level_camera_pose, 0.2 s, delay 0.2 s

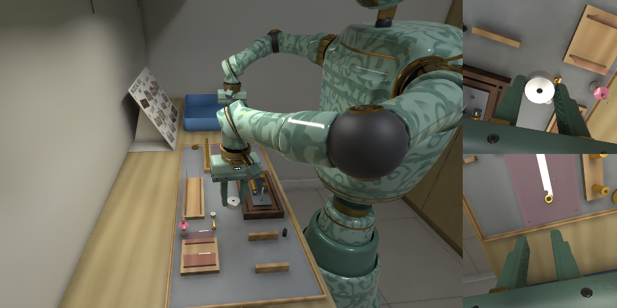R 11 431 1045, 0 100 0, -100 0 -10, 27. L 17 435 537, 0 100 -1, -98 0 -21, 35. Base. Camera 570, 1 49 87, 100 -3 0
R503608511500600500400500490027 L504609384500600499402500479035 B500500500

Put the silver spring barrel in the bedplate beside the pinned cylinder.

L519609404501600500403501474024
